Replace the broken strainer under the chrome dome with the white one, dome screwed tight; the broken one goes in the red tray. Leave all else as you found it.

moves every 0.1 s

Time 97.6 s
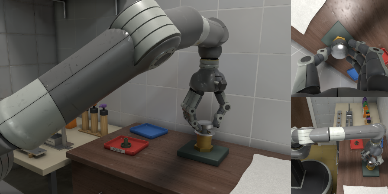C514 R549570451500600500401500489050t500463676i530535678m500536678r470535678e500504365

R499500501500548500500t500508498i500496499m500494499r500496499e489488507
R499500501500550500500r500497500e480478513
R499499500500550500500e474474518
R500499500500549500500e478480515
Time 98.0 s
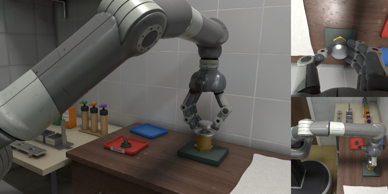C514 R549570451500600500421500561049t500464675i530531677m500536678r470531677e492496371

R500499500500549500500
R500499501500549499500t500507499i500499500m500494499r500499500
R500499501500548499500m500493499
R500499500500548500500
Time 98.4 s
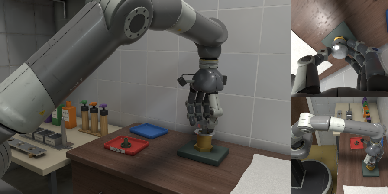C514 R549570451500600500483500599049t500464676i530530677m500536678r470530677e487493374

R501499500500548500500i500499500e496498503
R501499500500548500500
R501499500500548500500
R501499500500549500500
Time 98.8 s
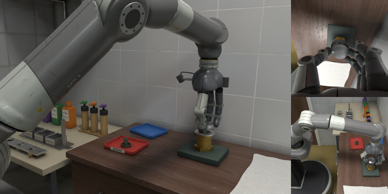C514 R549570451500600500554500584049t500464676i530530677m500536678r470530677e485491376

R501499500500550500500
R501500500500550500500e496498504
R501500500499550499500
R501499499499550500500
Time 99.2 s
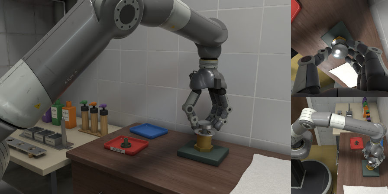C514 R549570451500600500598500522049t500464676i530530677m500535678r470530677e483490379

R501499499500550500500
R501500499500551500500e495497503
R501499499500551499500
R501500499500551500500
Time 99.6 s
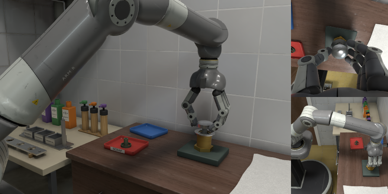C514 R549570451500600500585500447049t500464676i530530677m500535678r470530677e480489381

R500500499500550500500
R500499499500550500500t500508498i500499500r500499500
R500499499500551500500e495499504
R500500499500551500500
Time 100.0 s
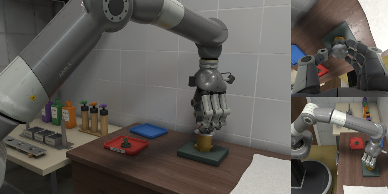C514 R549570451500600500523500403048t500464676i530529677m500536678r470530677e478488384

R500500498500551500500
R499499499499550500500t500506499m500495499
R499499499500550500500t500502500m500498500
R499500499500551500500t500499500i500501500m500501500r500501500e495499504
